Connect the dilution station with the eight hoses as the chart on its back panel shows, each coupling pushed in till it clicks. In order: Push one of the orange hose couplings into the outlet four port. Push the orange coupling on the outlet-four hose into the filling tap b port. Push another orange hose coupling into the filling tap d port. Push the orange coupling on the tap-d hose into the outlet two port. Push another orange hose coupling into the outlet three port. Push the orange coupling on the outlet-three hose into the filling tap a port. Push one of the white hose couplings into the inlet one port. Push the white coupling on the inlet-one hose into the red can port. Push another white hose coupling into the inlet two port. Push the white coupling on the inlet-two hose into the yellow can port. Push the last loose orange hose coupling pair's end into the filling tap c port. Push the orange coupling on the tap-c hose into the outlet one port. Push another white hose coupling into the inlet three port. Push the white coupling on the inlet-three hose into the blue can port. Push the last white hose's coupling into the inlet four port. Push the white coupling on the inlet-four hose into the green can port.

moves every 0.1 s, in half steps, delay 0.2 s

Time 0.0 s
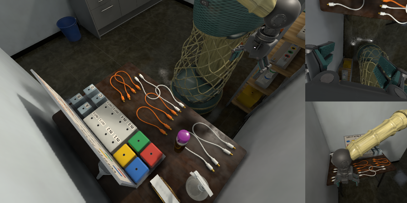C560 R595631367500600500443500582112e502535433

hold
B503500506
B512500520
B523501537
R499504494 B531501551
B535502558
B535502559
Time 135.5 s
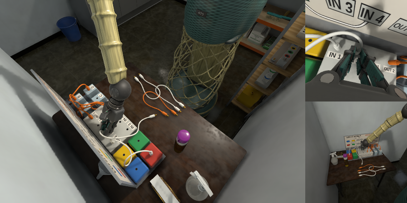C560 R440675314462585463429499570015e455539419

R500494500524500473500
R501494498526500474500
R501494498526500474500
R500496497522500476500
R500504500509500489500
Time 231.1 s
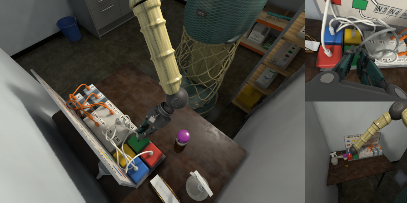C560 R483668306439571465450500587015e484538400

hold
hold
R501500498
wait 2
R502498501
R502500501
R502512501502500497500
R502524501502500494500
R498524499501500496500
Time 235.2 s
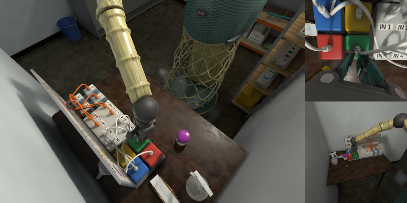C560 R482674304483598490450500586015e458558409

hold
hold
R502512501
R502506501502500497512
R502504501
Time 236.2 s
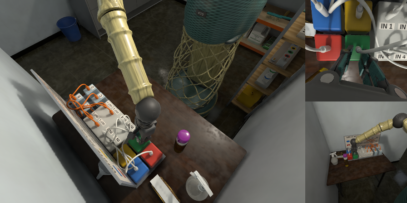C560 R482676304482598490450500586027e458558408

R512500507
R523498513
R529494515
R527488514
R518468509e508466506
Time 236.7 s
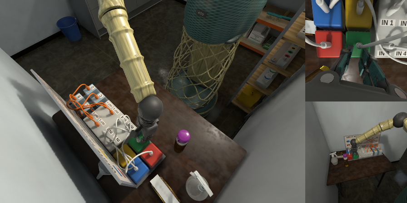C560 R485675307482598490450500586027e459556409

R509442505e503460512
R506412505e498448522
R509392507e499438527
R520384516e502430532
R536396532e504430534
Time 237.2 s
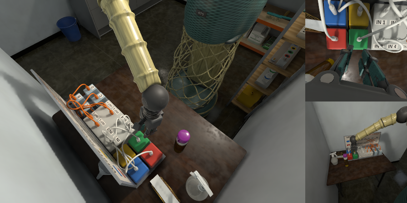C560 R489657309482598490450500586027e459543413

R554420554e508430535
R572444573
R580458582
R578460578
R562470563
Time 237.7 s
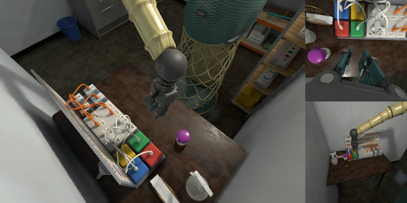C560 R504637324482598489449500586027e461525423

R540480542
R519492521
hold
hold
hold
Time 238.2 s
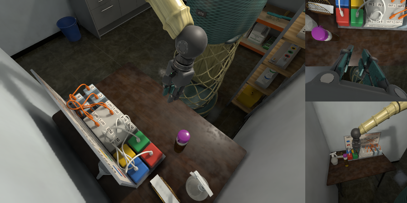C560 R514632334482598490449500586027e463518426

hold
hold
hold
hold
hold
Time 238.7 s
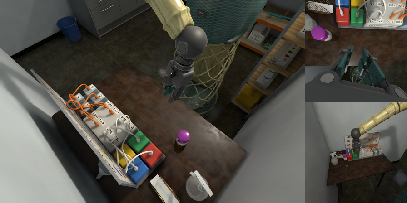C560 R514632334482598490449500586027e463518426

hold
hold
hold
hold
hold
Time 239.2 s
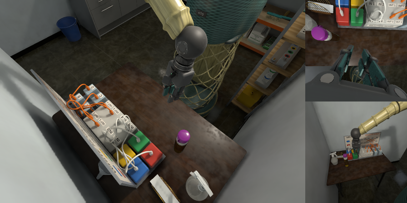C560 R514632334482598490449500586027e463518426

done
